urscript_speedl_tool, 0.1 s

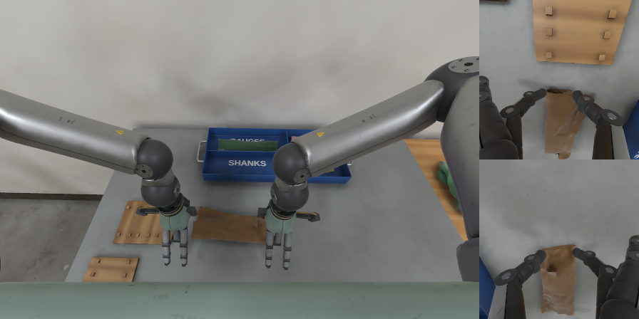R 104 617 188, 0 100 -1, -4 -1 -100, 42, tips 0 -30 145, 23 102 129, 0 29 147, -23 100 131. L -166 619 195, 0 100 -2, 5 2 100, 41, tips 0 30 145, 23 -103 129, 0 -28 147, -23 -103 129. Base. Head 0 54. Camera 671, 0 81 58, 100 0 0

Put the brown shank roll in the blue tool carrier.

speedl(in_tool([0.000, 0.000, 0.000, 0.00, 0.00, 0.00]), a=5) # right
rq_move(173) # right
set_thumb([0.000, 0.012, 0.000]) # right
set_index([0.000, 0.000, 0.000]) # right
set_middle([0.000, -0.012, 0.000]) # right
set_ring([0.000, 0.000, 0.000]) # right
speedl(in_tool([0.000, 0.000, 0.000, 0.00, 0.00, 0.00]), a=5) # left
rq_move(172) # left
set_thumb([0.000, 0.000, 0.000]) # left
set_index([0.000, 0.000, 0.000]) # left
set_middle([0.000, 0.000, 0.000]) # left
set_ring([0.000, 0.000, 0.000]) # left
set_base([0.000, 0.000, 0.00])
set_head([0.00, 0.00])
